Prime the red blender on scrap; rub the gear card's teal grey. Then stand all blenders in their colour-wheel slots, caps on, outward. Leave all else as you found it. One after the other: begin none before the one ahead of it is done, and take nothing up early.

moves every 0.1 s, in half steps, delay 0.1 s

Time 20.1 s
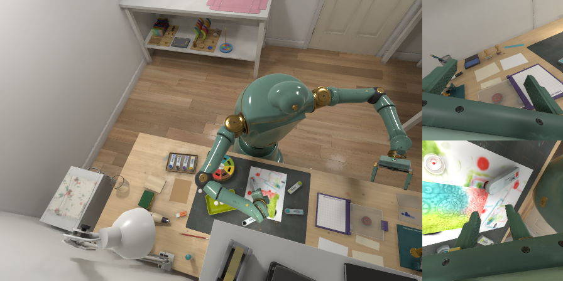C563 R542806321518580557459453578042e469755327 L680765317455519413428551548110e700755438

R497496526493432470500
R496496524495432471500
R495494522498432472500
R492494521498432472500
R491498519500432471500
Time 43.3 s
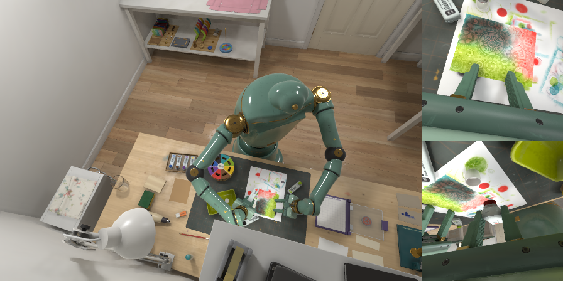C563 R528810315541569559417501556027e458758335 L561823307437576518528500596044e632765358

hold
hold
hold
R505484497502502499500
R515468493504504498500
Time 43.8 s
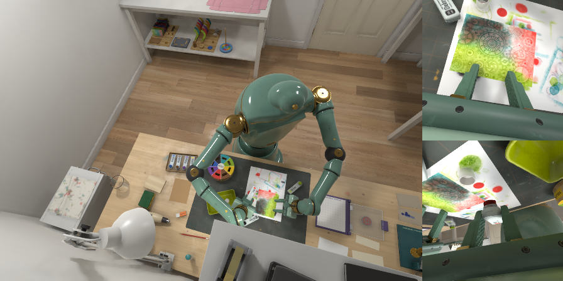C563 R527809316538570561415500553027e458757335 L561823307437576518528500596044e632765358

R532468483504506498500
R545480474504508498500
R538498478504508498500
R525514486504506498500
R510514493
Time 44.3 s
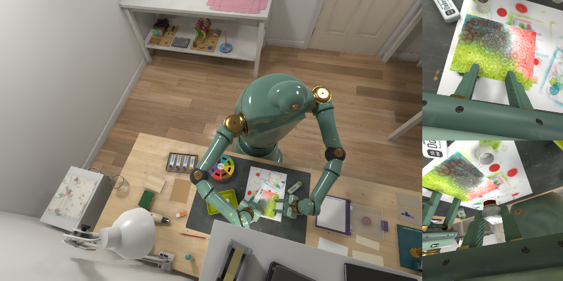C563 R536804312542567561418499558027e463757331 L561823307437576518528500596044e632765358

R503506497
R502502499
hold
hold
hold
R479512492
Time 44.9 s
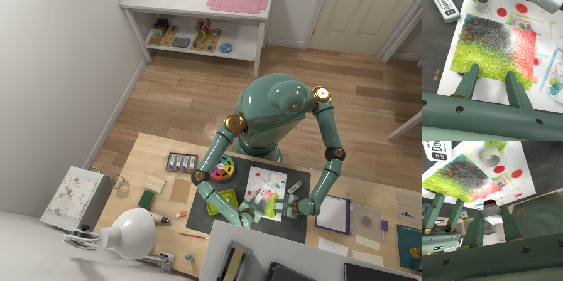C563 R537805311543567561419499558027e464758330 L561823307437576518528500596044e632765358

R461524487
R464538488500502500500
R479546492
R491540495
R497528497
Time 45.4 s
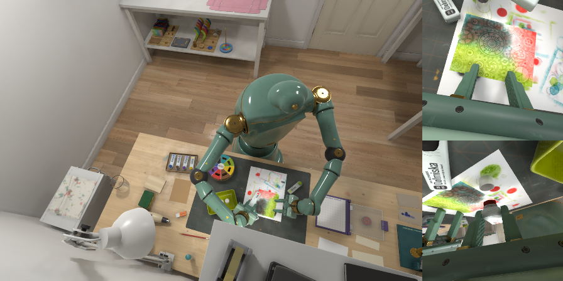C563 R530813309544566561419499559027e463760332 L561823307437576518528500596044e632765358

R499524498
R500524500
R500522500
R500520500
R499514498
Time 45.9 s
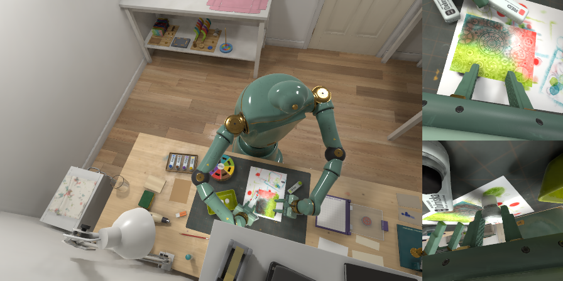C563 R530820309543567561419499559027e464763331 L561823307437576518528500596044e632765358

hold
hold
R499492498 L503506501
R499470498e493480499 L510488502500500496500
R502440499 L526452503
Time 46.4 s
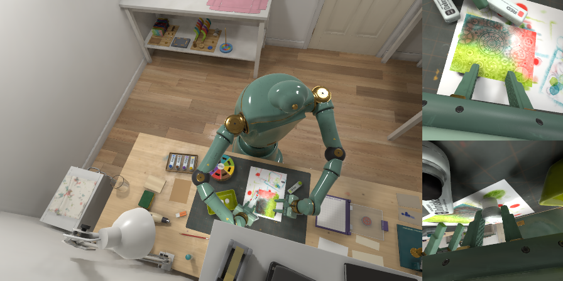C563 R530820309543567561419499559027e464763331 L561822307438576518528500596044e632765358

R502424504 L541416507
R499430503 L562410520500498500500
R500448500 L579422532500496500500
R503472501 L593436538501496497500
L598446545
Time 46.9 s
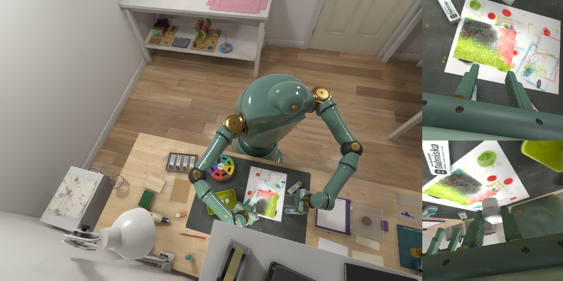C563 R530803308543567560419499559027e461756332 L574805311439577516526500597044e651754361

L600454549502498499500
R498500501 L603460551502496499500
L604466553501498497500
L605470555501498497500
L605474555
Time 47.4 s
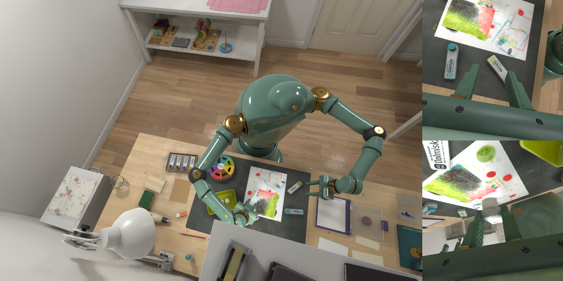C563 R530802309543567561419499559027e461756332 L602793324440579514522500597044e676746376

L605478555501498497500
L605482555501498497500
L606484557501498497500
L606486557501496497500
L606486557
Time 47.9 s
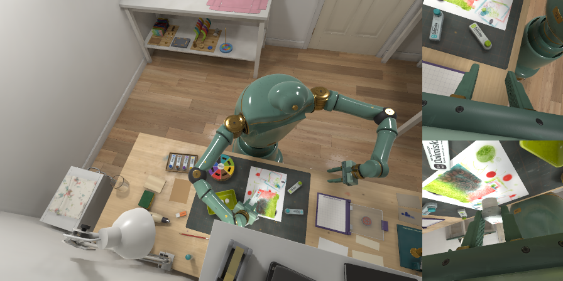C563 R530802309543567561419499559027e461756332 L630787339441580511519500598044e692743399

L607490559502498499500e527490582
L607492559501498497500
L607492559501498497500
L607494559503498497500
L607498559503496497500
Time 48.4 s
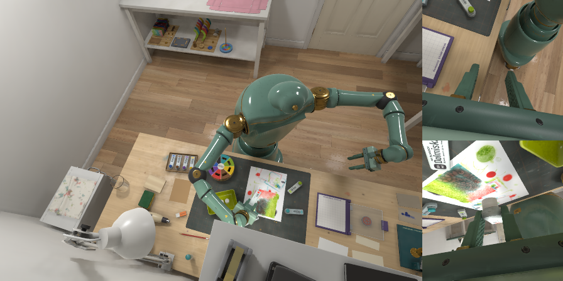C563 R530802309543567561419499559027e461756332 L659784354442581509516500599044e699741421

L604498558501496497500
L604502558
L600504555501498497500
L589506549501498497500
L575506542501498497500
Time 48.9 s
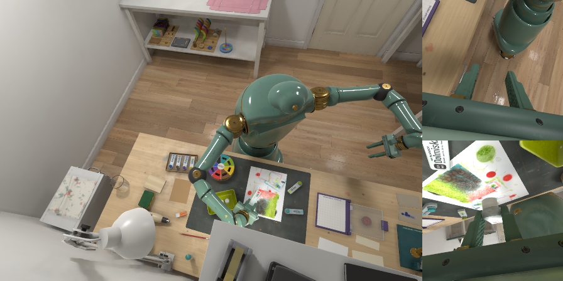C563 R530802309543567561419499559027e461756332 L687785369443582507512500599044e700743435

L554508530
L536506521
L521502512499500498500
hold
hold
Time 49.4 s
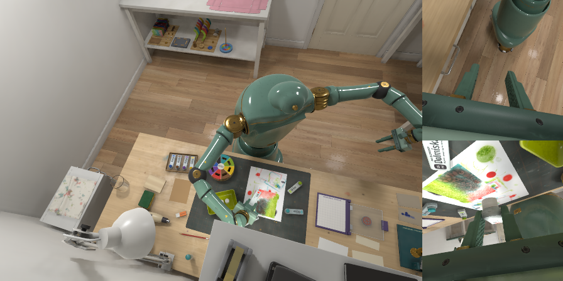C563 R530802309543567561419499559027e461756332 L700786376444582507511500599044e700744438

L500500500
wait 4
R501498502
L498500501
R499498503
hold
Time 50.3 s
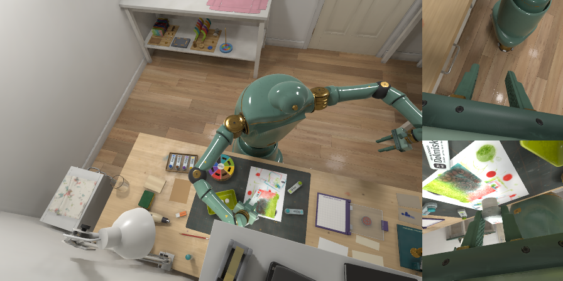C563 R530802309543567561419499559027e461756332 L701786376444583507511500599044e700744438

hold
hold
B498498498
B490493490
B480487480
R493498503499500498500 B470481470
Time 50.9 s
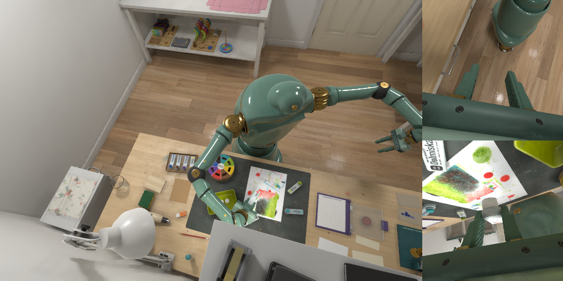C563 R527803310544567560420498560027e458756335 L699787375444582507512500599044e698744438

R496498502 B462476462
B457473457
B453471454
B452470454
B455472456
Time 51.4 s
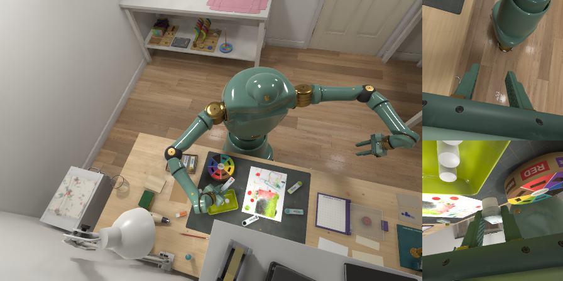C563 R489802332552567553429499571027e425756366 L668786372446583515527500596044e678744434

B460475460
B467479468
B477485477
B487491487
hold
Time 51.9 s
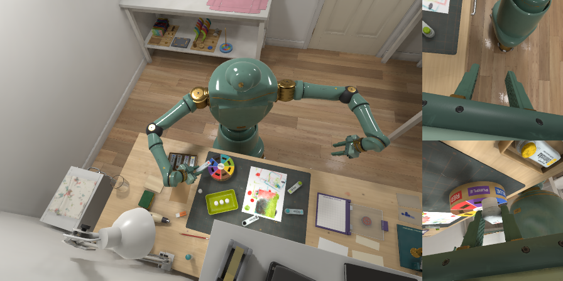C563 R457802358559567545439500580027e399756400 L640786373449583522539500592044e658744432

hold
hold
hold
hold
hold
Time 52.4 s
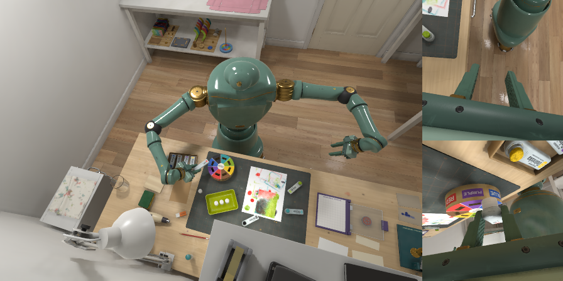C563 R456802359559567545440499580027e397756402 L639786373448583523540500592044e657744433

R503488501491496509500
R508476503477492517500
R523466507462486528500
R536462510453482537500
R545466512449480541500
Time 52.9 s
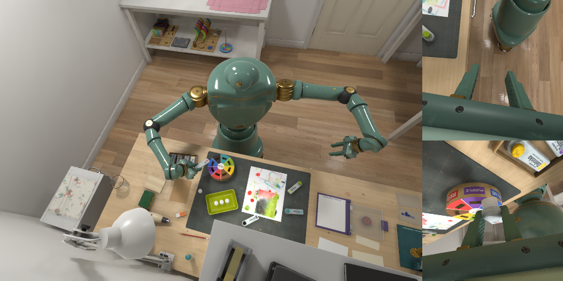C563 R458798360548580536435504576027e396752403 L639786373448583523540500592044e657744433

R552474511447478542500
R556480511447478542500
R559484512447480542500
R561488509446480541500
R562492506448478540500
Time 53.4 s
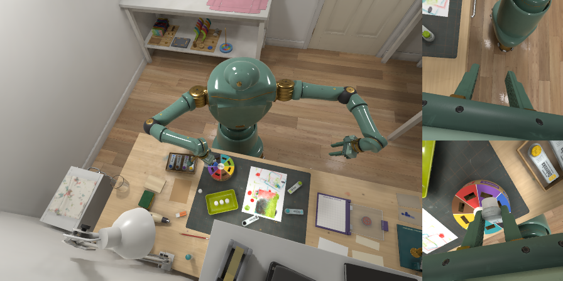C563 R472792363506600495419508558027e402742395 L639786373448583523540500592044e657744433

R556498503455482536500
R547502496462486531500
R532504492471488522500
R517506490481490516500
R507504492490496507500
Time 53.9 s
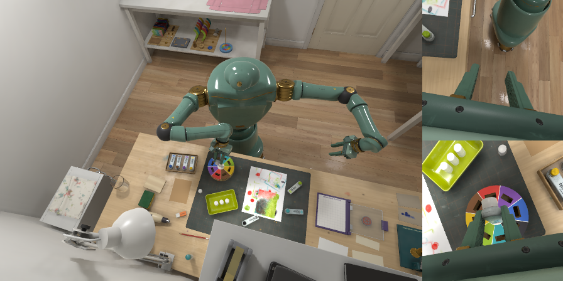C563 R486792363481587455409501542027e426730380 L639786373448583523540500592044e657744433

R503500497495498503500
R500500500
hold
hold
hold
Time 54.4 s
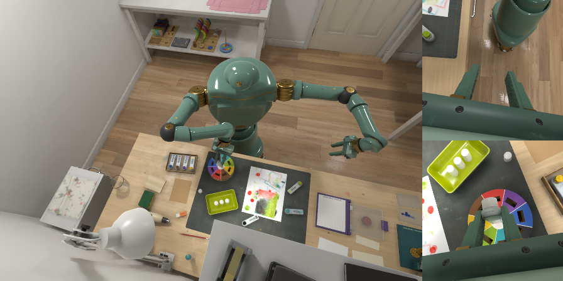C563 R487793361479584450408500540027e429728379 L639786373448583523540500592044e657744433

R487500477493502503500
R477500455484502508500e503474507
R477508455482500508500e504476505
R483514468485500507500e509486500
R490516483e513494499
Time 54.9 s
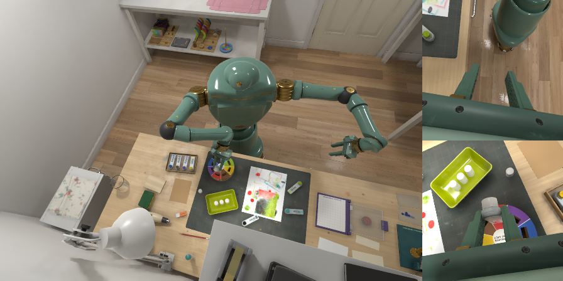C563 R483794353474577442408500540027e429725380 L639786373448583523540500592044e657744433

R497514495496500502500e512494497
R500514500e509502496
R501512502e505506496
R501506502e501506497
R499502503e497504499
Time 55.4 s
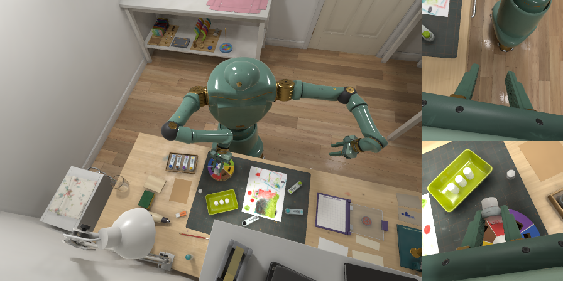C563 R482798352473575440409500540027e432725379 L639786373448583523540500592044e657744433

Re498498501
hold
hold
hold
hold
hold
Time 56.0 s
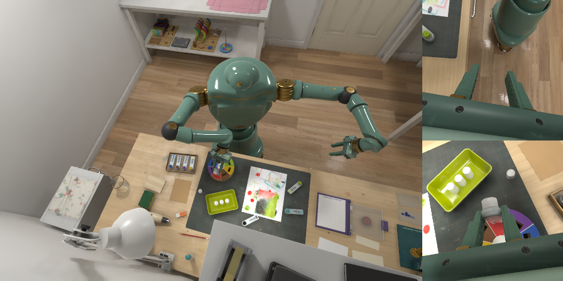C563 R482798352473576440409500540027e432725379 L639786373448583523540500592044e657744433

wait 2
R499512503
R499524503
R498526501
R500522500502500499515
R499512503500500500511
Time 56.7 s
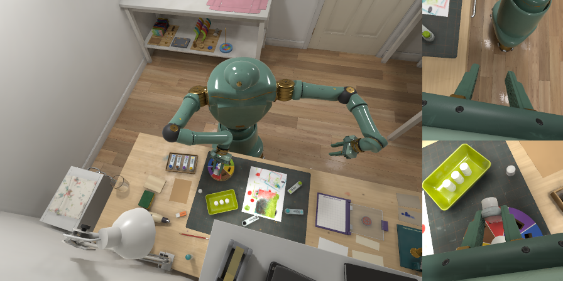C563 R482803352473576440408500540027e433728378 L639786373448583523540500592044e657744433

hold
R501500502500500500500
R500500500
hold
hold
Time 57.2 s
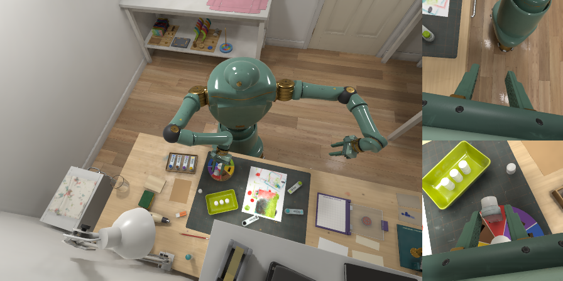C563 R482804352474576440408500540038e433729377 L639786373448583523540500592044e657744433

hold
hold
hold
hold
R507486515 L479502492491506500490
R512470530501502497500 L454504482482516499500
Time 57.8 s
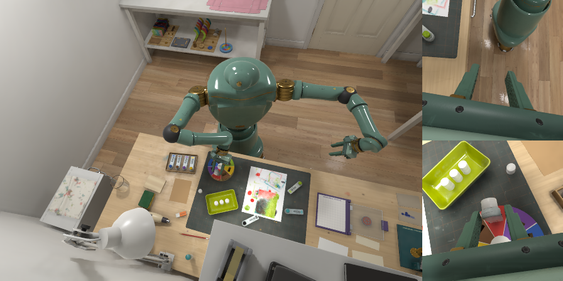C563 R482804352474576440408500540038e433729377 L639786373448583523540500592044e657744433

R507446539504510494500 L426506468472524497500
R495426537508524488500 L402510460463530497500
R469416528510536480500 L390510454457536498500
R441414521515546475500 L385508452455538499500
R420426517516550473500 L382506449455536499500
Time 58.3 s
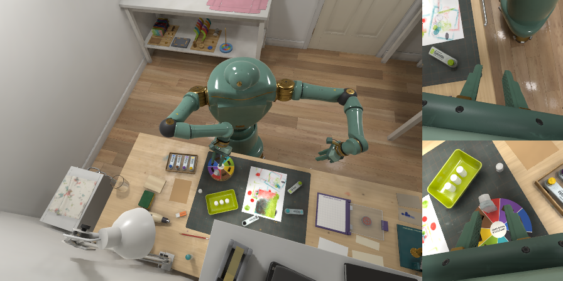C563 R481789360472581448416506555038e428721382 L618789364455588511561522576034e656744429

R406440515516550473500 L382506449455536499500
R396458513517550475500 L382508449453538500500e479494450
R391472513517550475500 L382508449453538500500
R391486511515550475500 L382506451453536500500
R391498511515550475500 L382508451455536499500
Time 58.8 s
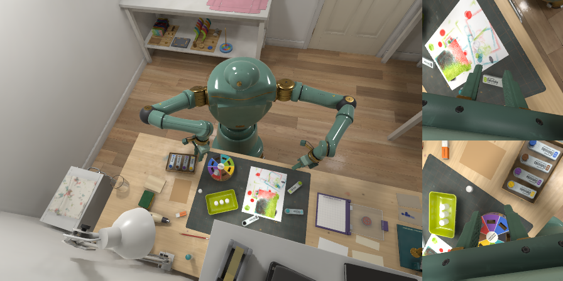C563 R456774364477594475452512587038e400723404 L586791350457590490583544536034e651743416

R392512510517550475500 L382508449455536499500
R400524507515548475500 L380508450453536500500e448506431
R417536507512542479500 L381508452453538498500
R437542507510534484500 L382508451453538498500
R460538503508526490500 L381510452455538499500
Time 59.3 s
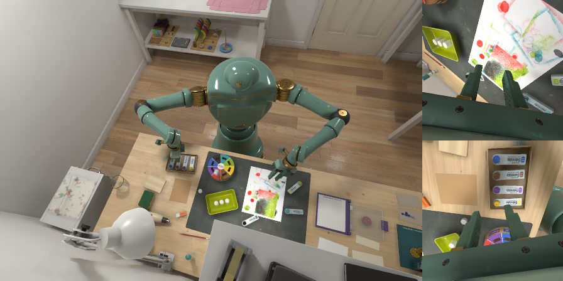C563 R429778366494600495496505600038e387737424 L554794336452582470588546486034e638745397

R478530504506518493500 L381512452455538499500
R490518502502510495500 L381514454453536500500
R496506502 L381516454453536500500e418526452
L384518455454536497500e414526458
L388522457454536497500e411532464
